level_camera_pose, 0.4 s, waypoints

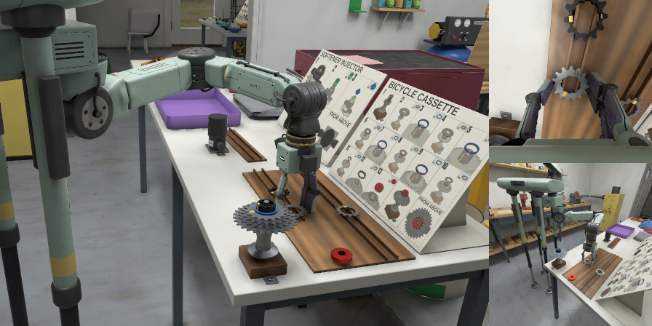R 136 494 984, 0 100 0, 89 0 46, 62. Base. Camera 1322, 2 37 93, 100 -5 0
R534623496500600500589500546062 B500500500

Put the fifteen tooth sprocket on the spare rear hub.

R528597482500600500600500501054
